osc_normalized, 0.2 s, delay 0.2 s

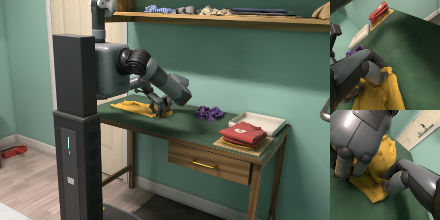R 584 -64 22, 1 0 -100, 13 99 0, 0, tips 17 44 121, 24 57 125, 6 57 124, -13 53 121. L 463 -63 21, 0 1 -100, -15 99 1, 0, tips 16 -44 120, 25 -58 124, 6 -59 124, -13 -54 121. Base. Camera -1133 -1156 637, 80 52 -29, 55 -84 3

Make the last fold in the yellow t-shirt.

[0.000, 0.074, 0.124, 0.000, 0.000, 0.000, 1.00, 0.000, 0.000, 0.000, 0.000, 0.000, 0.000, 0.000, 0.000, 0.000, 0.001, -0.010, 0.000, 0.002, 0.082, 0.124, 0.000, 0.000, 0.000, 1.00, 0.000, 0.000, 0.000, 0.000, 0.000, 0.000, 0.000, 0.000, 0.000, 0.001, 0.007, 0.000, 0.000, 0.000, 0.000]
